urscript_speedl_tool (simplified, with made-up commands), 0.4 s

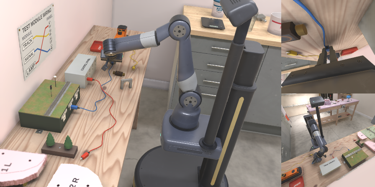R -82 742 1450, 3 70 71, -100 0 4, 12. Base. Camera 771, 5 54 84, 100 -10 0

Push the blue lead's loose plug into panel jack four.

speedl(in_tool([-0.034, 0.013, -0.077, -0.38, 0.00, -0.38]), a=5)
rq_move(255)
set_base([0.000, 0.000, 0.000])
